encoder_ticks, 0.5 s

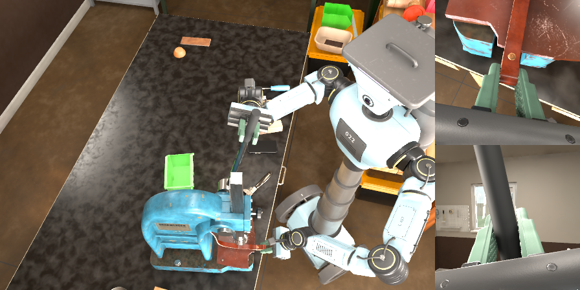R joints 83 2 -19 86 -121 46 -13, 537 11 773, 51 77 38, 77 -60 20, 23. L joints 85 35 -120 100 -144 32 -112, 523 102 83, 53 -36 -76, -55 -84 1, 19. Torso joints 519. Camera 797 441 1537, -20 -50 -84, -87 48 -8
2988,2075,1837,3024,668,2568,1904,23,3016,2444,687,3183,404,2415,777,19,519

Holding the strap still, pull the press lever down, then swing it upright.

3007,2077,1862,2953,682,2562,1925,56,3016,2446,688,3186,402,2416,778,0,519
